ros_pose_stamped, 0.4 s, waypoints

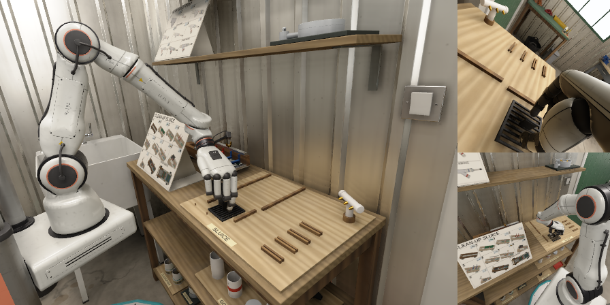R 379 -336 43, -9 -4 -99, -42 -91 8, 18, tips 21 39 177, 21 96 178, 9 61 105, -14 57 94, -30 55 85. Base. Camera -213 -814 483, 75 57 -33, 58 -81 -7
pose: {position: {x: 0.3793, y: -0.3361, z: 0.0430}, orientation: {x: 0.975, y: -0.214, z: -0.041, w: 0.030}}
gripper: {position: 0.0181}
thumb: {thumb_x: 0.0215, thumb_y: 0.0393, thumb_z: 0.1769}
index: {index_x: 0.0213, index_y: 0.0961, index_z: 0.1780}
middle: {middle_x: 0.0091, middle_y: 0.0614, middle_z: 0.1051}
ring: {ring_x: -0.0138, ring_y: 0.0574, ring_z: 0.0937}
little: {little_x: -0.0301, little_y: 0.0553, little_z: 0.0846}
base: {forward: 0.0000, left: 0.0000, turn_left: 0.000}

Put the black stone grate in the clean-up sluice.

gripper: {position: 0.0071}
thumb: {thumb_x: 0.0216, thumb_y: 0.0474, thumb_z: 0.1769}
index: {index_x: 0.0215, index_y: 0.0880, index_z: 0.1781}
middle: {middle_x: 0.0090, middle_y: 0.0615, middle_z: 0.1054}
ring: {ring_x: -0.0139, ring_y: 0.0573, ring_z: 0.0930}
little: {little_x: -0.0298, little_y: 0.0555, little_z: 0.0838}
base: {forward: 0.0002, left: 0.0000, turn_left: 0.000}
